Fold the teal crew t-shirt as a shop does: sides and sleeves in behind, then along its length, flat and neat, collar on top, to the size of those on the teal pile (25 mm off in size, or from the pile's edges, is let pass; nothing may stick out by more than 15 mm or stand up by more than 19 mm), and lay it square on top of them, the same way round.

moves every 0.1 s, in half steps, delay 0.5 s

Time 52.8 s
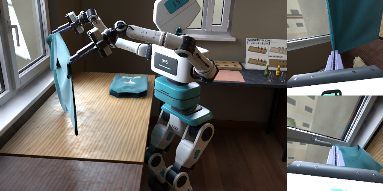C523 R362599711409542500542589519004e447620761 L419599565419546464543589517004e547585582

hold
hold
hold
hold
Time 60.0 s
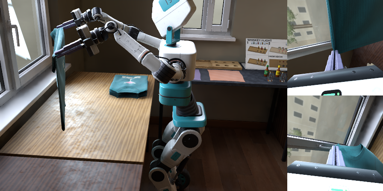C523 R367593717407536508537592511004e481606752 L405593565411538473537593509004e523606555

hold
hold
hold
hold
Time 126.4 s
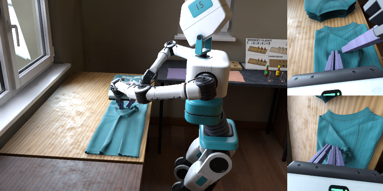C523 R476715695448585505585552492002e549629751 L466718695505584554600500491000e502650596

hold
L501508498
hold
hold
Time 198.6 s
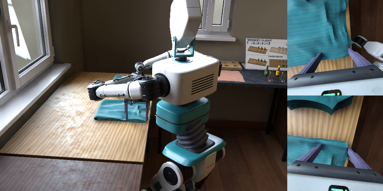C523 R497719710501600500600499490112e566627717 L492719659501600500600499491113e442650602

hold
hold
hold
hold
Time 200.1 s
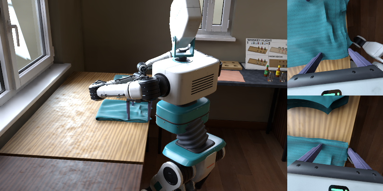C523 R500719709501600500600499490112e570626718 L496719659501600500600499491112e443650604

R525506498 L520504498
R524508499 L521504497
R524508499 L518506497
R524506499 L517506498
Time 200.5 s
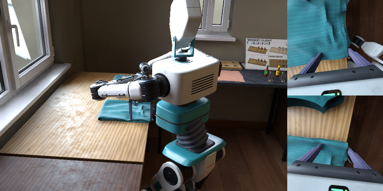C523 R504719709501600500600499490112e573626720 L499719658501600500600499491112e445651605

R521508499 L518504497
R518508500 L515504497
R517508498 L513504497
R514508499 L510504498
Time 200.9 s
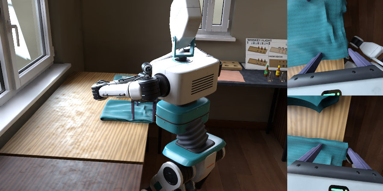C523 R508719709501600500600499490112e576625721 L503719658501600500600499491112e446652607

hold
hold
hold
hold
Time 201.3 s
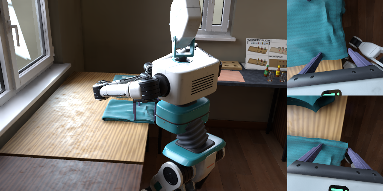C523 R511719708501600500600499490112e579625721 L505719658501600500600499491112e447652609

R507506501
R507498501e493494499 L503496500e498496496
R507484501e493478499 L503482500e498480496
R504466501e493464499 L503464500e498464496
R500452500e496454499 L501452498e497454497
R498446499e498452499 L500446500e498452499
R500450500e498454499 L500452500e498456499
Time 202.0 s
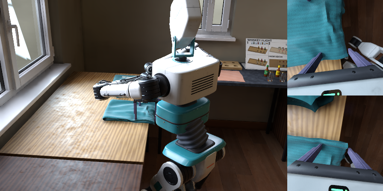C523 R512719708501600500600499490112e580625722 L506719658502600500600498491112e448652609

R500456500e498456499 L500458500e498458499
R500466500e497462500 L500466500e500462500
R500480500e497474500 L499480502e501472498
hold
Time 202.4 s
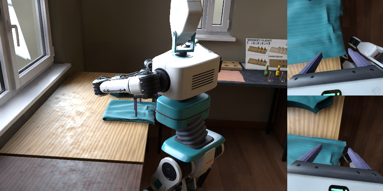C523 R513712708503600499599497490112e580617721 L507711657503600499600497491112e447645609

hold
hold
hold
hold
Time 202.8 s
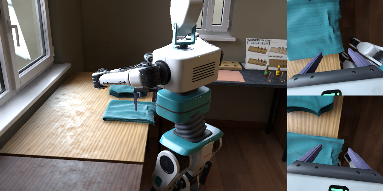C523 R513702708503600499599497490112e580607721 L507702657503600500600497491112e447635609

B500500501
B499500505
B497500511
R500500500 B496500516
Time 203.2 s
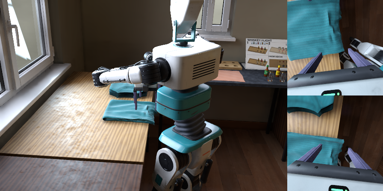C523 R513701708503600499599497490112e579606721 L506701658503600499600497491112e448634609

B495500521
B494500527
R498500499 B493500532
B492500537
B491499542
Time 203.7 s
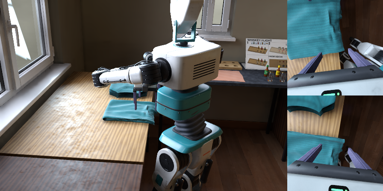C523 R511701707503600499600497492112e578606721 L506701656503600499600497493112e448634606

B490499547
R500500500 B489499551
L500498497 B488500555
B487500559
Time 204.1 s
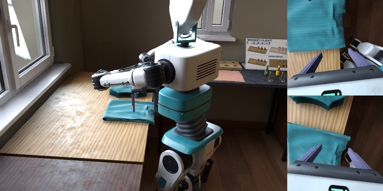C523 R504701701503600500600497500112e569606720 L503701650503600500600497501112e449634595

B486499563
B485499566
R500500500 B484499569
B484499572
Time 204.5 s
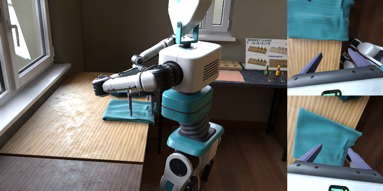C523 R493701689503600500599497514112e554606717 L499701638503600500599497515112e454634576

B484499575
B483499577
B482499579
B482498581
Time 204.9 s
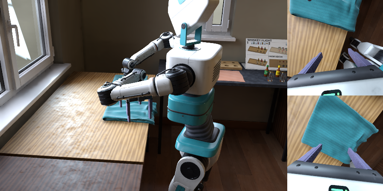C523 R481701669503600501594497533112e536606709 L497701621503600501594497534112e464634551

B482498582
R500500500 B482499583
B482499583
B482498583
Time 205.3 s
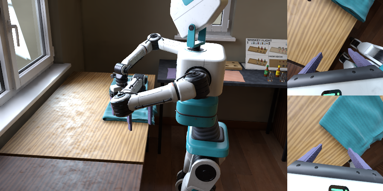C523 R471701644503600501584497554112e515606695 L498701600503600502583497555112e483634525

R500500500 B482498583
B482499582
B482499581
B482499580
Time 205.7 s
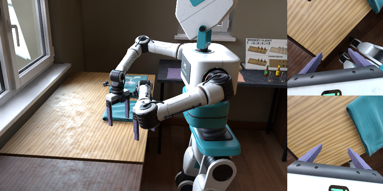C523 R468701614503600502567497574112e498606675 L506701579502600502567497574112e509634502

B483499578
B483499576
B484499574
B484499571
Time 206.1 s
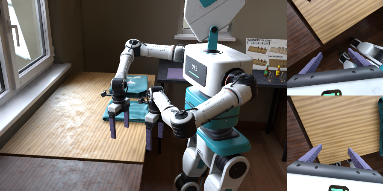C523 R473701584502600503546497589112e486606651 L518701560502600503545497589112e542634487

B485499568
B486499565
B487499561
B487499557
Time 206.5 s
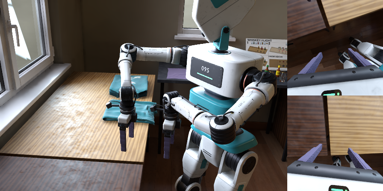C523 R485701558501600503523497597112e481606626 L534701546501600503522497597112e575634481

R499500502 B488499553
B489500549
B490500544
B491500540
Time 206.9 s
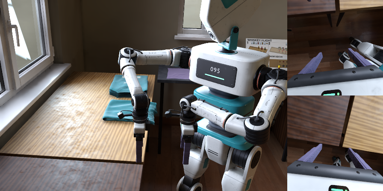C523 R500701538500600503502497600112e481606604 L551701537500600503501497600112e604634482

B493499535
B494499529
L497502500 B495500524
R499500502 B496500519
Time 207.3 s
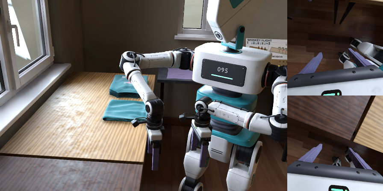C523 R514701525500600503485497599112e485606587 L565701532500600503484497599112e627634487

B497500514
B498500508
B498500503
B492500500
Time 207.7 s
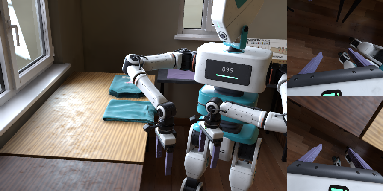C523 R524701518499600503474497597112e489606576 L574701531499600503473497596112e641634493

B480500500
R500498503 B466500500
B455500500
B447500500
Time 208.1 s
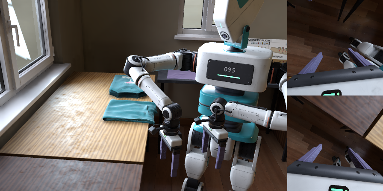C523 R529701516499600503470497595112e491606572 L578701530499600503469497595112e646634495

B442500500
B440500499
B442500499
B446500500
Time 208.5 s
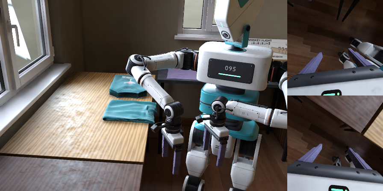C523 R532701523500600503470497595112e494606579 L581701538499600503469497595112e650634503

B453500500
B463500500
B476500500
B489500500
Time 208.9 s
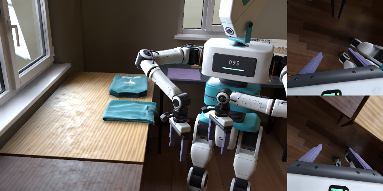C523 R543701546499600503470497595112e504606603 L592701561499600503469497595112e660634526

B498500497
B500500491
B498500483
B495501475
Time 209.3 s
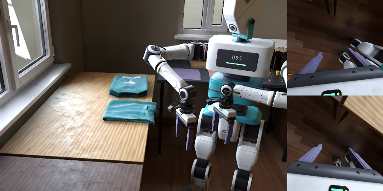C523 R552701566499600503470497595112e513606622 L601701581499600503469497595112e669634545

B494501468
R499500502 L499500502 B493500461
B492500454
B491500447
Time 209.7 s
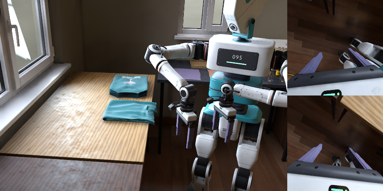C523 R552701569499600503471497596112e514606626 L601701583499600503470497595112e669634548

B490500441
B489501436
B489501432
B488501428
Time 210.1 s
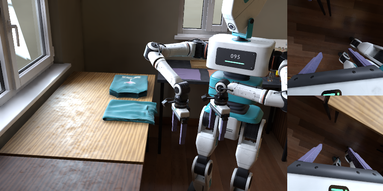C523 R545701580500600503480497598112e513606641 L595701589500600503479497598112e659634547

R500500503 B488501425
R500500503 B487501423
B487501421
B487501420
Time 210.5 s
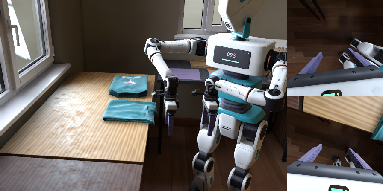C523 R534701602500600503498497600112e514606667 L586701602500600503497497600112e641634549

B487501419
L499500502502502501500 B487501420
B487501422
B488501424
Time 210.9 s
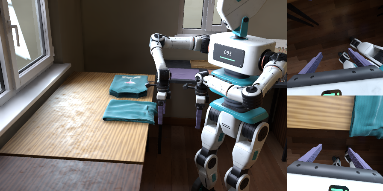C523 R528701632501600503522497598112e523606700 L577701620501600503521497598112e619634556

L501500498 B488501427
B489500431
B489500436
B490501441
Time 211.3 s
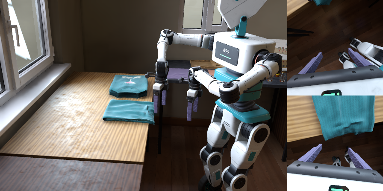C523 R528701666502600502545497589112e540606733 L573701641502600503545497589112e597634568

B491501446
B492500452
R498500499 B494500459
B495500466
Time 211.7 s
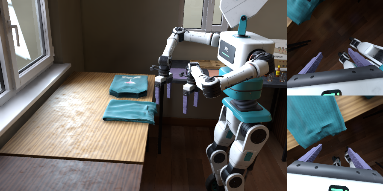C523 R536701695502600502564497576112e563606757 L574701661502600503564497576112e581634584

B496500473
B497500481
L498500499500498500500 B498500489
R500500497
